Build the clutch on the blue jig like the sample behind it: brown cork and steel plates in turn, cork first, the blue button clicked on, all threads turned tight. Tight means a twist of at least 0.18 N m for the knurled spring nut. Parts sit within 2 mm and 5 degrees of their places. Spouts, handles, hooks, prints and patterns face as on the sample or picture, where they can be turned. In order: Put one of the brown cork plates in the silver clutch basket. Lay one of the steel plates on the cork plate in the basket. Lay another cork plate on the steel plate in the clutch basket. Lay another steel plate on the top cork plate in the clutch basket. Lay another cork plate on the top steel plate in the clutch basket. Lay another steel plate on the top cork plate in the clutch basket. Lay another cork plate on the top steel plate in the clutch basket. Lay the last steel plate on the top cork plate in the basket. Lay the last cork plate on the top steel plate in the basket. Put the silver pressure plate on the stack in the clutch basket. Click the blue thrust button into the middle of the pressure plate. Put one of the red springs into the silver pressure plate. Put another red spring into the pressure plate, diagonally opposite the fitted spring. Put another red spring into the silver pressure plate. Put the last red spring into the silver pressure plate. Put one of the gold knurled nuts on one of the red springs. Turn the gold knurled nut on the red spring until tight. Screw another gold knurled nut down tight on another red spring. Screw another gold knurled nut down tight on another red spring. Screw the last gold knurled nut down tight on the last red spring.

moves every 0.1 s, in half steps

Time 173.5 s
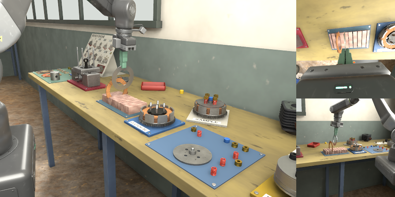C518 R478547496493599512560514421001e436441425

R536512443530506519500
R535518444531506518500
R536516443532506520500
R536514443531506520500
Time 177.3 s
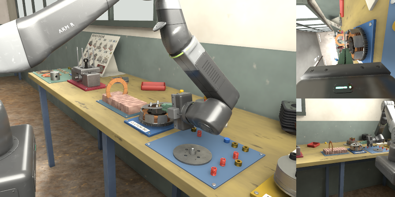C518 R518571442451519585512598485001e504476385

R497514499500500500500
R499506498500500500510
R500500500500500500507
hold
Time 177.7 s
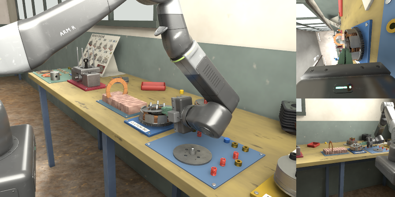C518 R518573442451519585512598485009e505477386

hold
hold
hold
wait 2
R504496487
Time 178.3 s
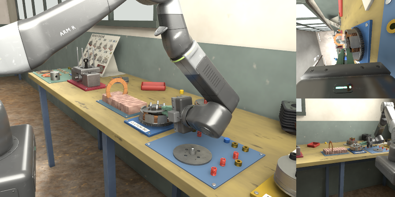C518 R518573442451519585512598485006e505477386

R511490477
R513478473
R507466483499500498508
R488452508490500494500
